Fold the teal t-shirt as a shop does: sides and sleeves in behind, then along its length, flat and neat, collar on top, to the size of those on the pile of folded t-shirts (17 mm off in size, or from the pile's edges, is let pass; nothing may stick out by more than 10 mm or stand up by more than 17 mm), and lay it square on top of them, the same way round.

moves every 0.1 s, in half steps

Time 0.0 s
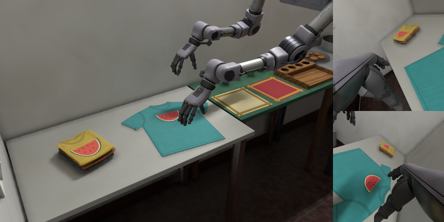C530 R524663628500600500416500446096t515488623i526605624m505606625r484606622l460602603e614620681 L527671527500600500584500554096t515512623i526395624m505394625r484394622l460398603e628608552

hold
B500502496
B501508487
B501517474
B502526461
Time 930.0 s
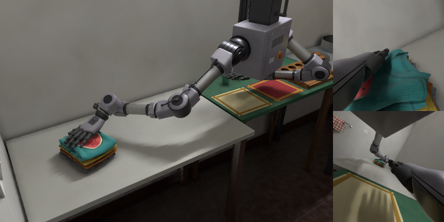C530 R603704655453580461425441470029t555604574i530643597m505654602r480644598l456622585e712675648 L405708529475594478555532577029t555396574i530357597m505347602r480355598l456377585e514671549

L500516500
L500516500
L500514500
L502512500
L502512500
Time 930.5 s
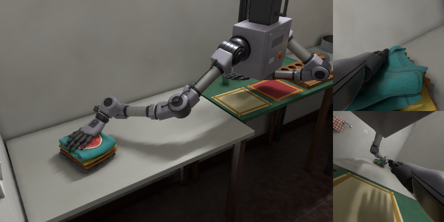C530 R603704655453580461425441470029t555604574i530643597m505654602r480644598l456622585e712675648 L405712529475594478555532577029t555396574i530357597m505347602r480355597l456377585e514673551

L500512500r500501500
Lr500501500l500500499
hold
Lr500501501l500501499
L502504502l500500499
Lr500501502l500501499
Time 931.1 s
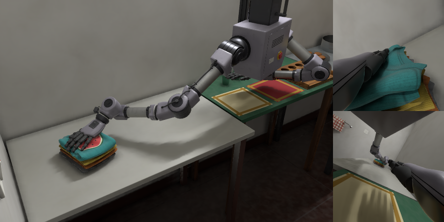C530 R603704655453580461425441470029t555604574i530643597m505654602r480644598l456622585e712675648 L405713528475594478555533577030t555396574i530357597m505347602r480355596l456378586e514673552

Ll500501498
Ll500499496
Ll500498495
Lr500502502l500500498
hold
Li500501500l500501501
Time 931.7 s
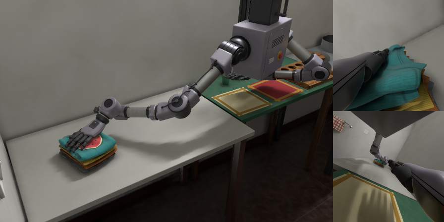C530 R603704655453580461425441470029t555604574i530643597m505654602r480644598l456622585e712675648 L405713529475594478555533577030t555396574i530357597m505347602r480355597l456377582e514673552

Ll500500501
Ll500500502
hold
Li500500501l500501503
Ll500502503
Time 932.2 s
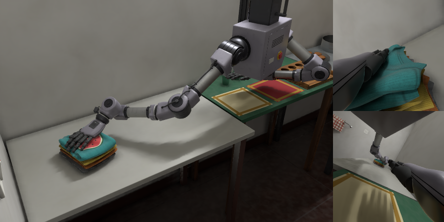C530 R603704655453580461425441470029t555604574i530643597m505654602r480644598l456622585e712675648 L405713529475594478555533577029t555396574i530357596m505347602r480355597l455377583e514673552

hold
Lm500500501
Ll500501502
hold
Lm500499499
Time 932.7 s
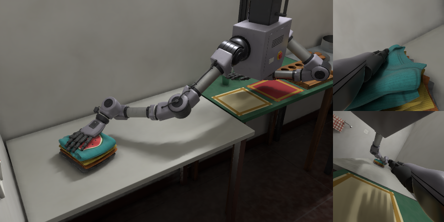C530 R603704655453580461425441470029t555604574i530643597m505654602r480644598l456622585e712675648 L405713528475594478555533577030t555396574i530357597m505346602r480355597l456378585e514673552

Lm500499498
hold
Lm500499498
hold
Lm500498497
Lm500498496
Lm500498496
Lm500498495
Lm500497494l500501500
Lm500496492
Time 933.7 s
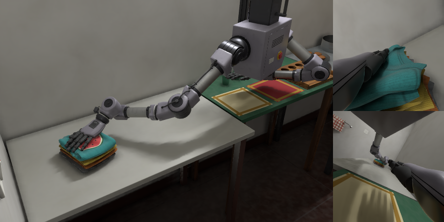C530 R603704655453580461425441470029t555604574i530643597m505654602r480644598l456622585e712675648 L405713528475594477555533577030t555396574i530357597m505346602r480356598l456378586e514673552

Lm500495491l500501500
Lm500498495
Lm500502504
L500502500m500503505
L502494500m500503505l500501502
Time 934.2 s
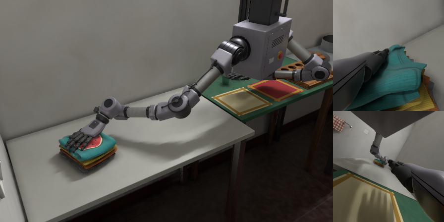C530 R603704655453580461425441470029t555604574i530643597m505654602r480644598l456622585e712675648 L405713528475594478555533577031t555396574i530357597m505344598r480356598l456378585e514673552

L502488502m500503504r500501501
L500482502
L500478500r500500501
L500476500r500499500l500500499
L500476500l500499499
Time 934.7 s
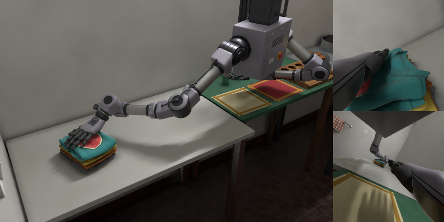C530 R603704655453580461425441470029t555604574i530643597m505654602r480644598l456622585e712675648 L405708529475594478555532577029t555396574i530357597m505347602r480355598l456379586e514671549

L500478500r500500499
L500478500498498500500
L500478502
L502480506498498500500r500501500
L505480508498496500500r500501500
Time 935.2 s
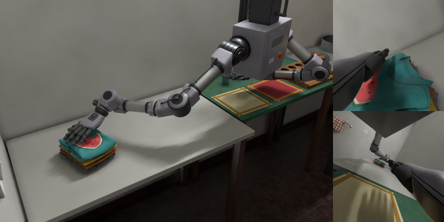C530 R603704655453580461425441470029t555604574i530643597m505654602r480644598l456622585e712675648 L406703529475594477554533578029t555396574i530357597m505347602r480359602l456378585e513668548

L507480512498496500500r500497496
L509480513498496500500
L509482515498496500500
L511486517498498500500
L511488519498498500500
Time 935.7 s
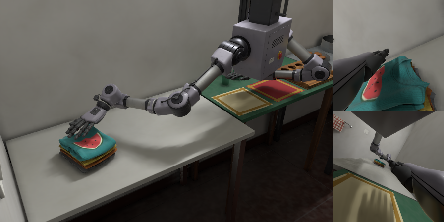C530 R603704655453580461425441470029t555604574i530643597m505654602r480644598l456622585e712675648 L408698533475593474551535579029t555396574i530357597m505347602r480359602l456378585e514667547

L511488519498498500500
L511488519498496500500
L511490519
L511494519498498500500
L511494517498498500500
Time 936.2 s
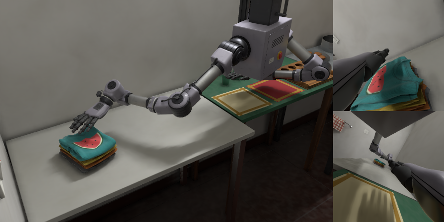C530 R603704655453580461425441470029t555604574i530643597m505654602r480644598l456622585e712675648 L411695537475593472549537579029t555396574i530357597m505347602r480359602l456378585e514668546

L509496515
hold
hold
hold
L506500504500498500500
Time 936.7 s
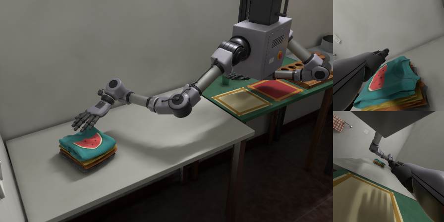C530 R603704655453580461425441470029t555604574i530643597m505654602r480644598l456622585e712675648 L412695539475593471548537579029t555396574i530357597m505347602r480359602l456378585e514669547

L513500509
L517502511500498500500
L517504511498498500500
L517504513498496500500
L519506515500496500500
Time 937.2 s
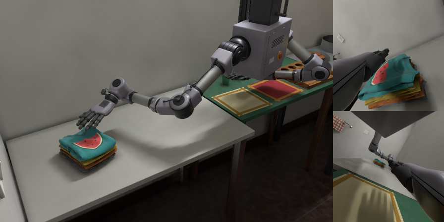C530 R603704655453580461425441470029t555604574i530643597m505654602r480644598l456622585e712675648 L416695543476592470546538580029t555396574i530357597m505347602r480359602l456378585e516669545

L521506515500496498500
L521508515500496498500
L519510515500496500500
L519512515500496500500
L519512513500496500500
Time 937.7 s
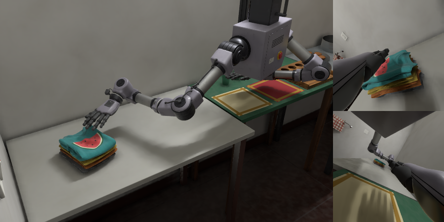C530 R603704655453580461425441470029t555604574i530643597m505654602r480644598l456622585e712675648 L422698546477592469543538582029t555396574i530357597m505347602r480359602l456378585e517671545

L517512513500496500500
L515514511500496500500
L515516511500494498500
L513516509
L511516507500496500500
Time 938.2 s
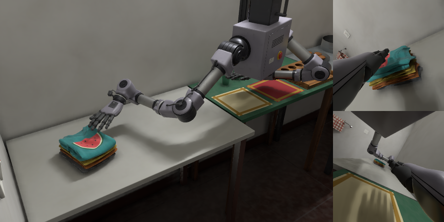C530 R603704655453580461425441470029t555604574i530643597m505654602r480644598l456622585e712675648 L425701549478592468540538583029t555396574i530357597m505347602r480359602l456378585e519676548

L508518505498494500500
L506518506
L504518506500496500500
L502518502500496500500
L500518500
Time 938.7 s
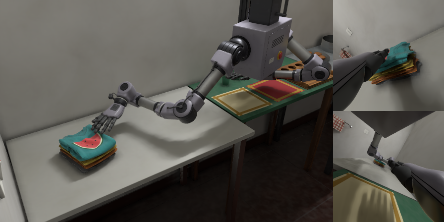C530 R603704655453580461425441470029t555604574i530643597m505654602r480644598l456622585e712675648 L427706550480592466536539585029t555396574i530357597m505347602r480359602l456378585e520680552

L500518500
L500520500
L500522500
L500522500
L500520500
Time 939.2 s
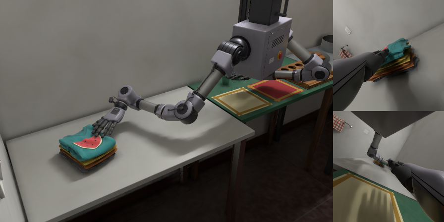C530 R603704655453580461425441470029t555604574i530643597m505654602r480644598l456622585e712675648 L427711550480592466536539585029t555396574i530357597m505347602r480359602l456378585e521683554

L500518500
L500516500
L500510500r500497495
L500506500r500500499
Lr500500498
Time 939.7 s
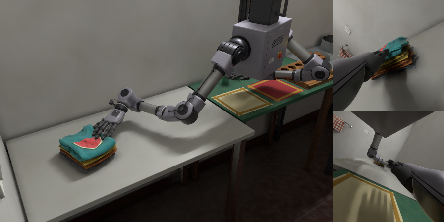C530 R603704655453580461425441470029t555604574i530643597m505654602r480644598l456622585e712675648 L427714550479592466536540584029t555396574i530357597m505346602r480358601l456378585e522685556

Lr500499498
Li500500499r499496492
Lr500499496
Lr500497493
Lr500498496
Li500500501m500501501r500498498
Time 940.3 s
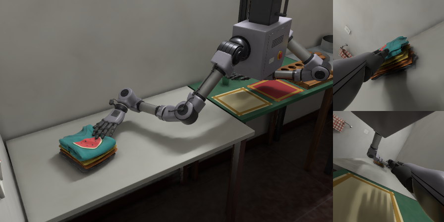C530 R603704655453580461425441470029t555604574i530643597m505654602r480644598l456622585e712675648 L427714550480592466536539584030t555396574i530357596m505346601r480354593l456378585e522685556

Lr500498500
Lr500499501
Lr500502503
Lr500503505
Lm500502501
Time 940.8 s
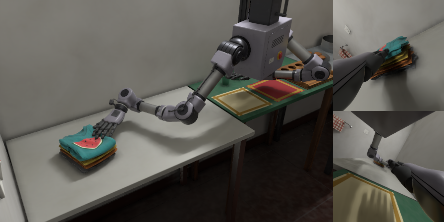C530 R603704655453580461425441470029t555604574i530643597m505654602r480644598l456622585e712675648 L427714550480592466536539584030t555396574i530356597m505346601r480354595l456378585e522685556

hold
Li500501501
Lm500501502
Lm500502503r500501500
Lm500501502r500501500
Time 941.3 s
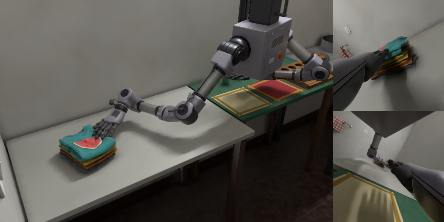C530 R603704655453580461425441470029t555604574i530643597m505654602r480644598l456622585e712675648 L427714550480592466536539584029t555396574i530357597m505347602r480356599l456378585e522685556

Lm500501502r500500499
Lr500501499
Lr500501498
hold
Lm500501501r500498494
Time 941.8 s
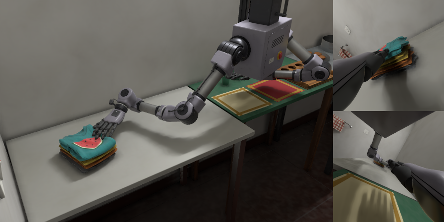C530 R603704655453580461425441470029t555604574i530643597m505654602r480644598l456622585e712675648 L427714550480592466536540584029t555396574i530357597m505347602r480357598l456378585e522685556

hold
Lr500499498
Lm500501501r500500502
Lr500501503
Lr500501504
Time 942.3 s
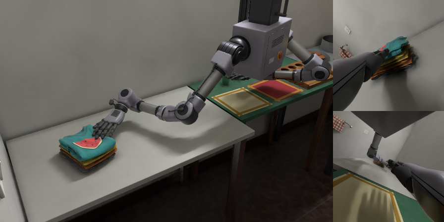C530 R603704655453580461425441470029t555604574i530643597m505654602r480644598l456622585e712675648 L427714550480592466536539584029t555396574i530357597m505346602r480355596l456378585e522685556

hold
Lr500500501
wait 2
Lm500502501
L500500500
L500494500r500501500
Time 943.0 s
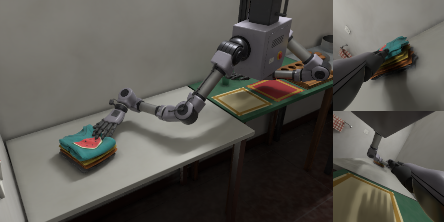C530 R603704655453580461425441470029t555604574i530643597m505654602r480644598l456622585e712675648 L427714550480592466536539584029t555396574i530357597m505347602r480355597l456378585e522685556

L500486500i500499500m500501501
L500480500
L500476500r500499500
L500474500m500499500
L500474500
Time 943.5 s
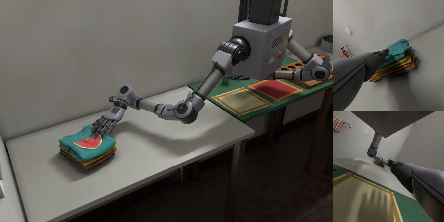C530 R603704655453580461425441470029t555604574i530643597m505654602r480644598l456622585e712675648 L427709550480592466536539585029t555396574i530356597m505348602r480355597l456378585e521682554

L498474498r500500499
L498474496502498500500r500501500
L496474494r500500499
L493474492r500500501
L493478492r500499500
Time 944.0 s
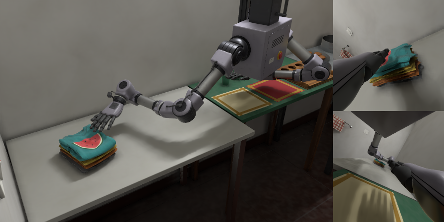C530 R603704655453580461425441470029t555604574i530643597m505654602r480644598l456622585e712675648 L426702549480592467536538585030t555396574i530356597m505347602r480355597l456378585e519678551

L495480492502498500500r500500501
L495482492
L493484492
L489482491502498502500
L485476491504494504500
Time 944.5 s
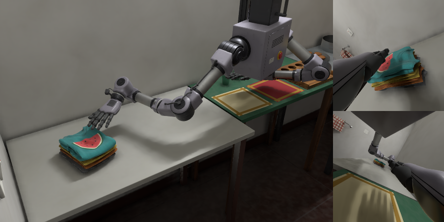C530 R603704655453580461425441470029t555604574i530643597m505654602r480644598l456622585e712675648 L424698547480593468534537586030t555396574i530356597m505347602r480355598l456378585e517675549

L481474489504492506500
L479472487504492506500
L481470485505492508500
L481468483505490508500
L481466481507490508500
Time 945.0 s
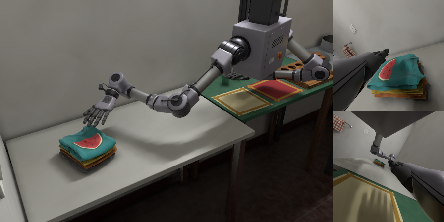C530 R603704655453580461425441470029t555604574i530643597m505654602r480644598l456622585e712675648 L419690543477593471526535590030t555396574i530356597m505347602r480355598l456378585e512672552

L481464483507490508500
L481462481507490508500
L483462479509488507500
L482460477509488507500
L484460475509488507500
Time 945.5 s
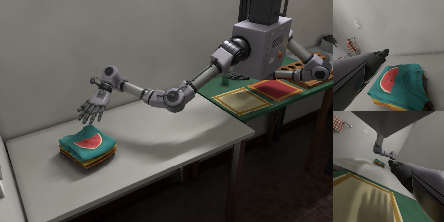C530 R603704655453580461425441470029t555604574i530643597m505654602r480644598l456622585e712675648 L414680538474593475514529595030t555396574i530356597m505347602r480355598l456378585e507667555

L486462475509488507500
L488462473511488507500
L488462473511488507500
L490462471511486507500
L492462470512486507500
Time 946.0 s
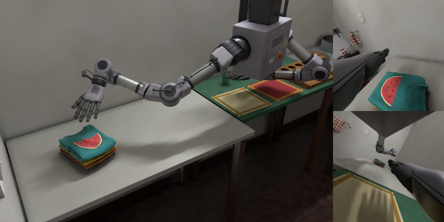C530 R603704655453580461425441470029t555604574i530643597m505654602r480644598l456622585e712675648 L411670532470594481502520598030t555396574i530356597m505347602r480355598l456378585e502660557

L494466470512486507500
L496466468512486507500
L498468470512488507500
L500468470512488507500
L502470468514486507500
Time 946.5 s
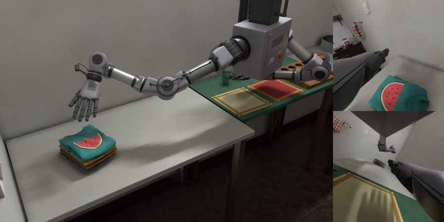C530 R603704655453579461425441470029t555604574i530643597m505654602r480644598l456622585e712675648 L410662524466593489489508599030t555396574i530356597m505347602r480355598l456378585e499653558

L502472468514486507500
L504474470514488507500
L506476472514488505500
L506480472516488505500
L506484474516490505500
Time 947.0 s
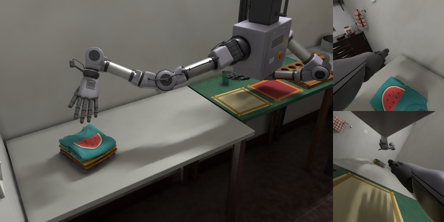C530 R603704655453580461425441470029t555604574i530643597m505654602r480644598l456622585e712675648 L411655517462592498478493597030t555396574i530356597m505347602r480355598l456378585e496645559

L508484473514490505500
L510486475514490505500
L511488477514490505500
L511490477514490503500
L511492477516492503500
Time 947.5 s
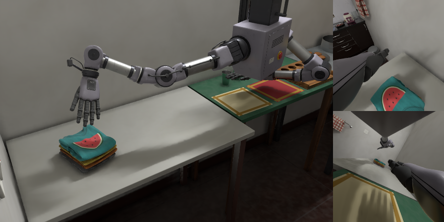C530 R603704655453580461425441470029t555604574i530643597m505654602r480644598l456622585e712675648 L413652510458590507470479593030t555396574i530356597m505347602r480355598l456378585e495639558

L509494481516492503500
L511496483514492503500
L509498485512494503500
L509498485512494503500
L509498487512494503500
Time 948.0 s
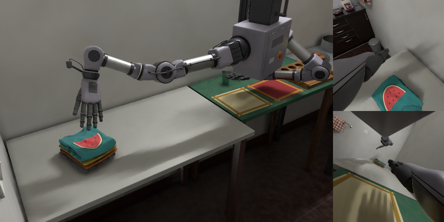C530 R603704655453580461425441470029t555604574i530643597m505654602r480644598l456622585e712675648 L415651506454587516465466587030t555396574i530356597m505347602r480355598l456378585e495633557

L509500489512494501500
L509500489510494501500
L506500494508496501500
L504500496
L502500498502500500500
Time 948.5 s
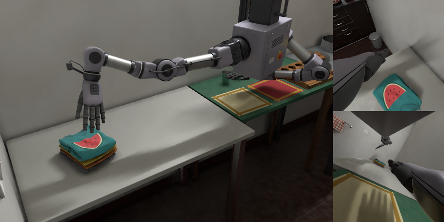C530 R603704655453580461425441470029t555604574i530643597m505654602r480644598l456622585e712675648 L417651504452585521462458583030t555396574i530356597m505347602r480355598l456378585e496630556

L500500500
hold
hold
hold
Li500502503m500502502l500501501
Li499509510m500512511r501509509l501506507
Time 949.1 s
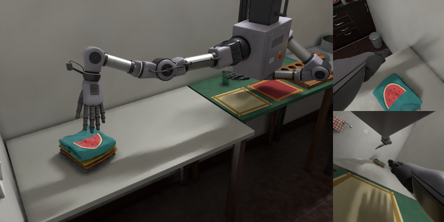C530 R603704655453580461425441470029t555604574i530643597m505654602r480644598l456622585e712675648 L417651504452585521462458583029t555396574i530357597m505347603r480355598l456378585e496629556

Li499508509m500514513r501513513
Li498513512m500515512r501514512l501506506
Li498514511m500516510r502515511
Li498514510m500516510r502515510
Li498515509m500517508r502516509
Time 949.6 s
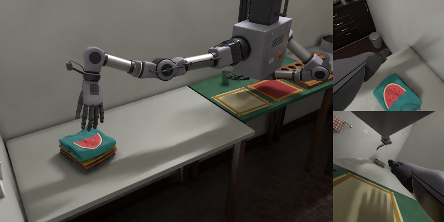C530 R603704655453580461425441470029t555604574i530643597m505654602r480644598l456622585e712675648 L417651504452585521462458583007t556396574i528376615m505371622r482377616l457385593e496629556

Li498516508m500517507r501514506
Li498516507m500514504
Li498515505m500511503r501507502
Li499510503m500508501r501507501
Li499507501m500507500r501506501
